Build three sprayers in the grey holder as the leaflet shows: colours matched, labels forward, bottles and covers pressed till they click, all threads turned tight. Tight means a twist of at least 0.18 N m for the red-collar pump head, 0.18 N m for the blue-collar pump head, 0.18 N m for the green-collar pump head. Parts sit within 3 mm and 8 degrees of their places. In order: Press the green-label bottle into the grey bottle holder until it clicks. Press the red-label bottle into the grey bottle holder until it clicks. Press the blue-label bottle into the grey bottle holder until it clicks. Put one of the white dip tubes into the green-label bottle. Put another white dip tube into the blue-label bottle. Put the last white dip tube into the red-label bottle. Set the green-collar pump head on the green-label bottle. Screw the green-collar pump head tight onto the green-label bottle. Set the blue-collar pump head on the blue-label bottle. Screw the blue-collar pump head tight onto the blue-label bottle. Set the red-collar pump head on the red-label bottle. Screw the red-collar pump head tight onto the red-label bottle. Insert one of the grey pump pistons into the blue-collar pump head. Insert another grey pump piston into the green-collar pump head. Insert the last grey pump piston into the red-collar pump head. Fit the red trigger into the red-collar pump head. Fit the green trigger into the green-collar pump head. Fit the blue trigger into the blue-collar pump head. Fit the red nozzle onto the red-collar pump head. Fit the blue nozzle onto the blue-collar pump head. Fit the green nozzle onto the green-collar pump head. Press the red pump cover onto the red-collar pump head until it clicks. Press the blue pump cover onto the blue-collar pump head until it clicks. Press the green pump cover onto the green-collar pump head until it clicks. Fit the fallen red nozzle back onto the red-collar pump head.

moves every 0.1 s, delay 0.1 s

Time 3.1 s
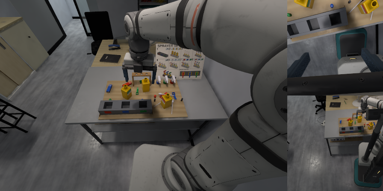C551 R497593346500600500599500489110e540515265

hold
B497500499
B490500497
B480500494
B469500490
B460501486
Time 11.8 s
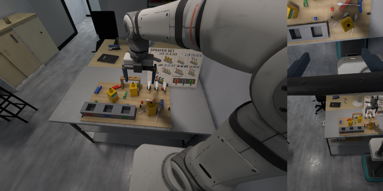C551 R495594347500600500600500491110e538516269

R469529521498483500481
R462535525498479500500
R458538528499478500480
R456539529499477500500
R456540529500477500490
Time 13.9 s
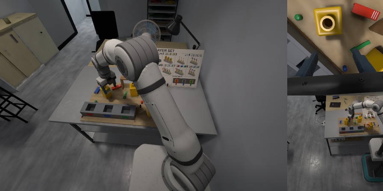C551 R444647381500600500565500576073e496545318

R475502516
R471503519
R474502517
R481501512500501501500
R490500507
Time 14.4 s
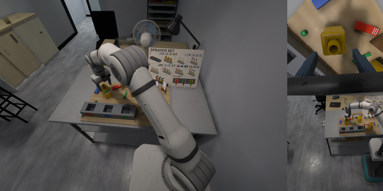C551 R432648389500600500565500576073e489556323

hold
hold
hold
R501511500
R501522500
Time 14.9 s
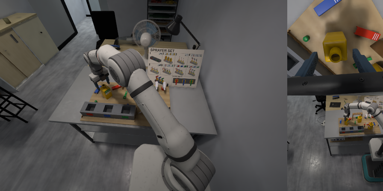C551 R430648390499600500566500575073e488558324

R501528500500500499500
R501523500
R501514499
hold
hold
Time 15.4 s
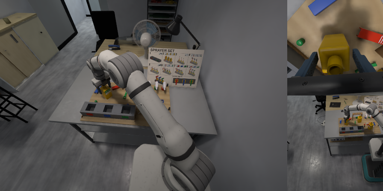C551 R431659390500600500566500575073e486561326

R500499500500500500460
R500500500500500500460
R500500500500500500460
R500500500500500500460
R500499500500500500460
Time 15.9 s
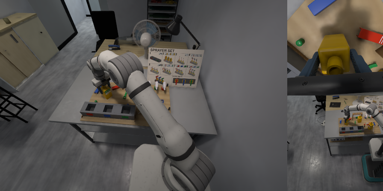C551 R431659390500600500566500575055e486561326

R500499500500500500490
R500500500500500500490
R500500500500500500490
R500500500500500500490
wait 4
R500495500
R500490499
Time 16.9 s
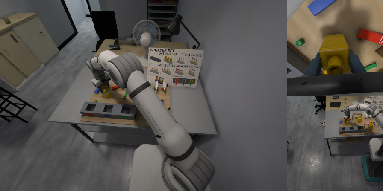C551 R431658390500600500566500575050e486561326

R503485497500502500500
R508484493500505500500
R515483487499509499500
R522481480499514499500
R531478472499520499500
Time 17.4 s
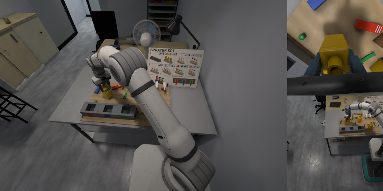C551 R436650385501600499575500567050e491552321

R539474465500525499500
R543474460500528499500
R544477458500528499500
R545483455500529500500
R545488454500529500500
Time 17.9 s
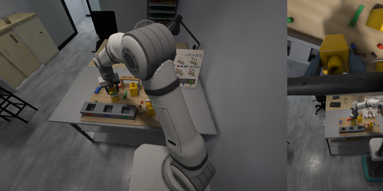C551 R457639365501600500597499525050e507531304

R542492456500527500500
R535497462500523500500
R523506475500516500500
R511512488500508500500
R503511497
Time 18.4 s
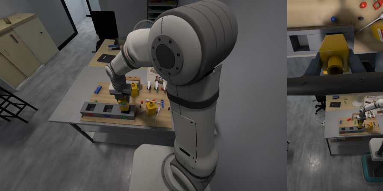C551 R472639349500600500600500491051e517523293

hold
hold
hold
R499503500
R499507500501501500500
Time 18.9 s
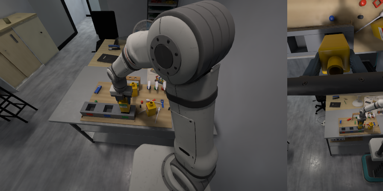C551 R472641349500600500600500491053e517523293

R499509500
R500508500
R500508500
R500508500
R500505500
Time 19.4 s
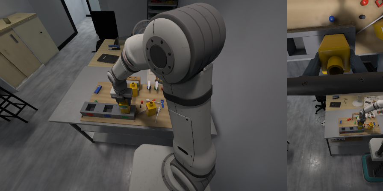C551 R472646349500600501600500490054e515525295

R500502500
hold
hold
R500510500
R500519500
R500524500
